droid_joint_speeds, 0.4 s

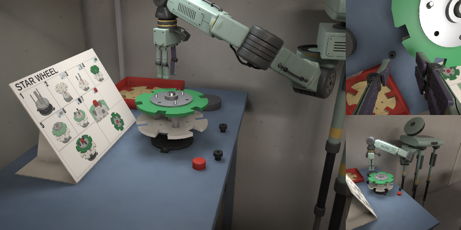R joints -64 114 72 89 -115 -107 -11, 702 119 1057, -1 1 -100, 38 93 0, 41. Torso joints 609. Base. Camera 356 1204 1380, 27 -88 -39, -96 -29 -1

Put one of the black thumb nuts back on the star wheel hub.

[0.17, -0.17, 0.30, 0.28, 0.16, 0.37, -0.52, 0.69, 0.000, 0.000, 0.000, 0.000]
